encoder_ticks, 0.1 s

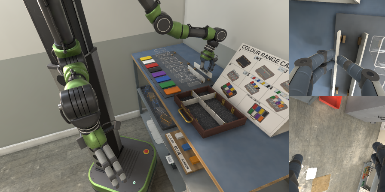R joints 47 -23 126 -2 -109 -13, 295 -426 174, 46 -32 -83, 69 -46 56, 126, tips 0 -75 146, 12 74 147, -12 74 147. L joints 25 26 53 7 -110 12, 534 426 65, 12 9 -99, -79 -60 -15, 0, tips 0 7 145, 12 -8 146, -12 -8 147. Torso joints 816. Base. Camera 513 -628 643, -31 73 -60, 94 33 -9
2580,1788,3482,2031,806,1900,126,0,-75,146,12,74,147,-12,74,147,2336,2349,2650,2123,800,2188,0,0,7,145,12,-8,146,-12,-8,147,816,0,0,2048

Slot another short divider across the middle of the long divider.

2581,1788,3482,2031,806,1899,126,0,-75,146,12,74,147,-12,74,147,2325,2249,2871,2107,782,2203,0,0,-9,137,12,5,141,-12,4,141,816,0,0,2048
